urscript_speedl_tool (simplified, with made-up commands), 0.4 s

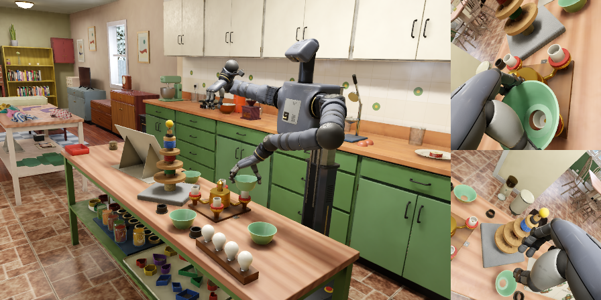R -41 221 1683, 0 100 0, -79 0 -61, 25, tips 15 27 125, 24 66 125, 6 67 125, -10 41 66, -22 39 59. L 105 518 1425, -2 100 3, 97 3 -23, 96, tips 16 19 119, 21 -108 123, 4 -94 125, -12 -95 122, -28 -106 100. Base. Camera 663, 1 26 97, 100 -3 0

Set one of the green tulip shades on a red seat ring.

right: speedl(in_tool([0.000, 0.000, 0.000, 0.00, 0.00, 0.00]), a=5)
right: rq_move(190)
right: set_thumb([0.000, 0.000, 0.000])
right: set_index([0.000, 0.000, 0.000])
right: set_middle([0.000, 0.000, 0.000])
right: set_ring([0.000, 0.000, 0.000])
right: set_little([0.000, 0.000, 0.000])
left: speedl(in_tool([0.004, -0.004, 0.024, 0.04, 0.04, 0.00]), a=5)
left: rq_move(14)
left: set_thumb([-0.004, 0.001, -0.002])
left: set_index([0.000, 0.000, 0.000])
left: set_middle([0.000, 0.000, 0.000])
left: set_ring([0.000, 0.000, 0.000])
left: set_little([0.000, -0.002, 0.000])
set_base([0.000, 0.000, 0.000])
